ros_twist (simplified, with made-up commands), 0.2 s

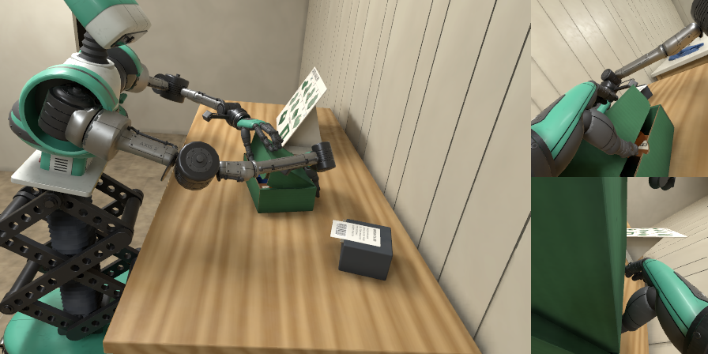R 698 -30 51, 29 32 -90, -13 95 29, 96, tips 17 -12 122, 21 106 124, 4 107 125, -12 107 122, -28 105 102. L 533 -28 133, 29 -61 -74, -42 61 -67, 90, tips 16 4 124, 14 -99 126, 3 -103 125, -13 -104 122, -28 -102 104. Base. Camera 357 -1090 589, 16 88 -44, 99 -14 9

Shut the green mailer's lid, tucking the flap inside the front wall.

right_twist: {linear: {x: 0.006, y: -0.011, z: -0.003}, angular: {x: 0.00, y: 0.00, z: 0.00}}
right_gripper: {position: 0.096}
right_thumb: {thumb_x: -0.009, thumb_y: 0.000, thumb_z: 0.006}
right_index: {index_x: 0.000, index_y: 0.000, index_z: 0.000}
right_middle: {middle_x: 0.000, middle_y: 0.000, middle_z: 0.000}
right_ring: {ring_x: 0.000, ring_y: 0.000, ring_z: 0.000}
right_little: {little_x: 0.000, little_y: 0.000, little_z: 0.000}
left_twist: {linear: {x: 0.009, y: 0.006, z: -0.012}, angular: {x: 0.00, y: 0.01, z: 0.42}}
left_gripper: {position: 0.091}
left_thumb: {thumb_x: 0.000, thumb_y: 0.000, thumb_z: 0.000}
left_index: {index_x: 0.010, index_y: 0.000, index_z: 0.000}
left_middle: {middle_x: -0.005, middle_y: -0.005, middle_z: -0.001}
left_ring: {ring_x: 0.000, ring_y: 0.000, ring_z: 0.000}
left_little: {little_x: 0.000, little_y: 0.000, little_z: 0.000}
cmd_vel: {linear: {x: 0.000, y: 0.000}, angular: {z: 0.00}}
